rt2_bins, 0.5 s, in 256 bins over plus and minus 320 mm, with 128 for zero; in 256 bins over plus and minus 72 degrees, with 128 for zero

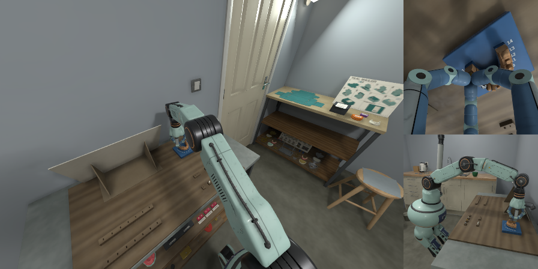R 631 -148 65, -1 0 -100, -91 -40 1, 2, tips 0 -9 132, 8 5 133, -7 4 133. Base. Camera 41 154 650, 60 -51 -61, -64 -77 0

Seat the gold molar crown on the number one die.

0 128 128 128 128 128 128 224 128 124 128 132 130 129 124 130 128 128 128 128
